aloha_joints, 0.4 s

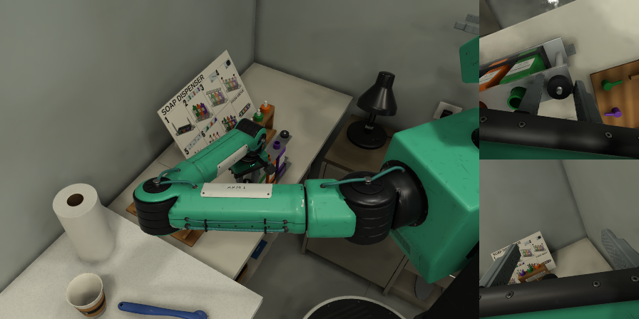R joints 58 110 -55 134 -25 0 -42, 499 -387 531, 89 46 -7, 43 -87 -22, 110. L joints 78 64 -98 120 -105 77 -116, 468 311 153, 0 1 -100, -12 99 1, 40. Torso joints 796. Base. Camera -261 656 1136, 62 -27 -74, -39 -92 1
[1.356, 1.123, -1.704, 2.092, -1.828, 1.339, -2.019, 0.36, 1.017, 1.917, -0.964, 2.340, -0.433, 0.003, -0.737, 1.00, 0.796, 0.000, 0.000, 0.000]

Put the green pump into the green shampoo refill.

[1.443, 1.019, -1.658, 2.005, -1.722, 1.427, -1.707, 0.39, 1.013, 1.913, -0.961, 2.337, -0.433, 0.003, -0.737, 1.00, 0.796, 0.000, 0.000, 0.000]
